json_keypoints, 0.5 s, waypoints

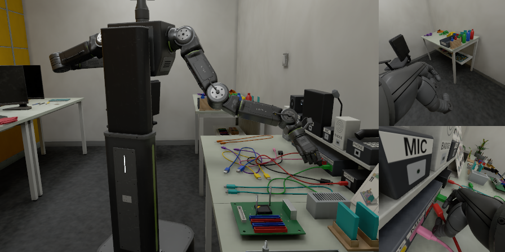R -68 -777 24, 16 -41 -90, -93 -36 0, 14, tips 14 20 90, 14 58 91, 5 36 63, -8 34 56, -18 33 50. L 423 300 262, 4 -50 -87, -100 -9 0, 20, tips 14 -17 91, 14 -62 91, 5 -36 62, -8 -34 55, -18 -33 50. Base. Camera -1170 -661 404, 92 33 -22, 33 -94 -1
{"right": {"points": [-87.5, -728.0, 132.0, -52.0, -770.5, 24.2, -84.0, -782.9, 24.0], "thumb": [13.9, 20.2, 90.3], "index": [14.2, 58.0, 90.7], "middle": [5.4, 36.2, 62.5], "ring": [-8.4, 33.5, 55.6], "little": [-18.0, 32.7, 50.1]}, "left": {"points": [417.8, 359.7, 366.2, 402.9, 298.2, 262.3, 442.5, 301.7, 262.1], "thumb": [13.8, -16.6, 90.6], "index": [13.6, -61.7, 91.4], "middle": [5.3, -36.3, 62.0], "ring": [-8.3, -34.1, 55.4], "little": [-17.9, -32.6, 50.1]}, "base": [0.0, 0.0, 0.000]}

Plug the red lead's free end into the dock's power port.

{"right": {"points": [-84.2, -728.0, 138.0, -45.7, -769.4, 30.2, -83.8, -784.2, 30.0], "thumb": [13.7, 15.8, 90.1], "index": [13.4, 62.5, 91.7], "middle": [5.4, 36.2, 62.7], "ring": [-8.4, 33.5, 55.8], "little": [-17.7, 32.7, 49.6]}, "left": {"points": [417.8, 359.7, 366.2, 402.8, 298.2, 262.3, 442.5, 301.7, 262.2]}}
